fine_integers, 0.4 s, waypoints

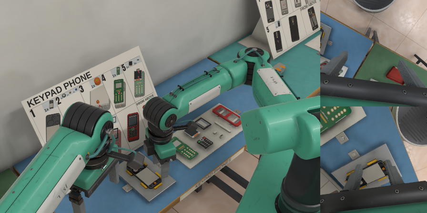R 446 -234 55, 0 0 -100, -78 62 0, 50. L 434 70 267, 0 0 -100, 0 100 0, 110. Camera 61 505 987, 35 -68 -64, -89 -46 0
44594,-23429,5550,13651,-28282,-17,4990,43423,7032,26694,0,-31393,-21,11000

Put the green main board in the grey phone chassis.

44318,-28450,6036,6927,-30626,29,4990,43430,7039,26689,-7,-31401,-13,11000
